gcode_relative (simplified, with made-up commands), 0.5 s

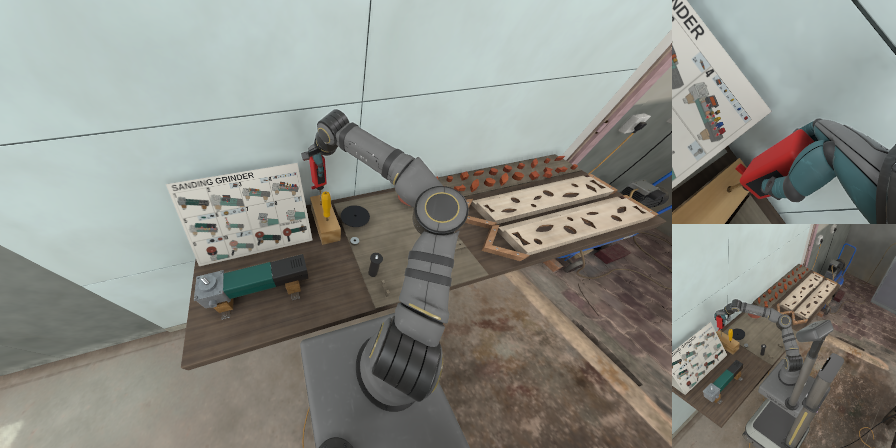R 627 32 230, 1 0 -100, 99 16 1, 36, tips 12 14 104, 17 62 105, 3 63 105. Base. Camera 13 138 675, 63 -17 -76, -27 -96 0

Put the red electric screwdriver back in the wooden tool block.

G91 G1 X0.6 Y-0.4 Z-32.0 A0.0 B0.0 C0.0 S20.6
M100 (index) 0.0 -0.4 -1.1
M100 (middle) 0.6 0.6 1.0
